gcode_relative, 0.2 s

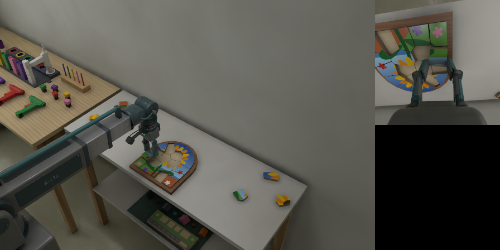R 665 -15 52, 0 0 -100, 9 100 0, 42. Base. Camera -45 -809 1116, 57 48 -66, 63 -78 -2

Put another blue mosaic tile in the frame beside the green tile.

G91 G1 X0.9 Y1.8 Z-2.1 A0.0 B-0.2 C1.8 S37.4
